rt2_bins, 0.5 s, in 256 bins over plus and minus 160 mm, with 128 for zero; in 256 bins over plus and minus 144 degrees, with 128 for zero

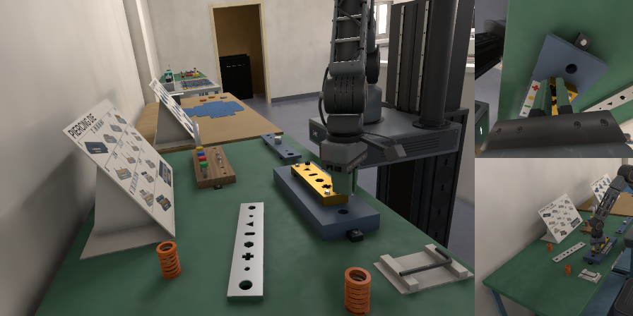R 295 345 75, 0 0 -100, 81 59 0, 12. Base. Camera 592 870 371, -14 -93 -34, -98 19 -11

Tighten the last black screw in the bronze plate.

0 134 129 128 128 128 84 183 128 128 128
